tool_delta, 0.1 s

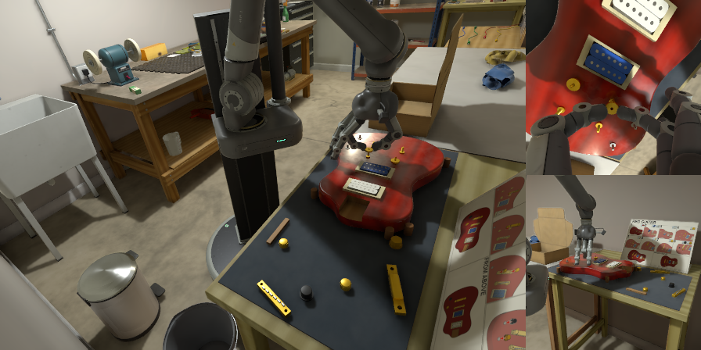R 251 451 719, -4 100 0, -99 -4 14, 14, tips 0 -21 159, 30 95 176, 0 15 160, -30 94 176. Base. Camera 1386, -7 58 81, 99 11 0

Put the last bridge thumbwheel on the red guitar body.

R500500505500500500486t500505498i500501500m500494497r500500500 B500500500
